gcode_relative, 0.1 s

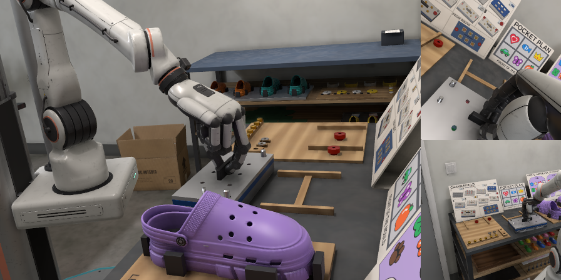R 476 -291 869, 5 -1 -100, 88 -47 4, 6, tips 21 50 177, 35 77 179, 10 79 179, -14 61 80, -31 59 72. Base. Camera 481 -1199 1224, -3 95 -31, 99 0 -11

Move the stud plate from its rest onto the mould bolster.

G91 G1 X0.0 Y0.0 Z0.0 A0.0 B0.0 C0.0 S8.2
M100 (thumb) -0.1 -1.9 0.4
M100 (index) 0.2 1.0 0.2
M100 (middle) 0.1 0.9 0.3
